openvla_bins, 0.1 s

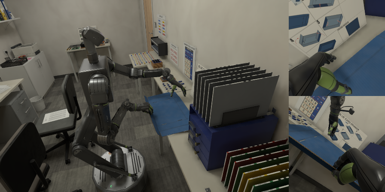R 48 128 1359, 57 63 53, 79 -61 -12, 0, tips 16 36 122, 21 48 124, 3 48 124, -12 49 120, -27 49 109. L 288 -8 1459, 1 95 32, -100 -1 7, 96, tips 26 6 125, 21 -109 123, 4 -109 125, -13 -108 122, -28 -103 103. Base. Camera 834, -10 -86 -50

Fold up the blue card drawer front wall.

128 128 128 128 128 128 0 128 128 128 128 128 128 128 128 128 128 128 128 128 128 128 128 128 128 128 128 128 158 131 104 113 130 119 120 129 112 118 127 119 122 125 122 123 128 128 128
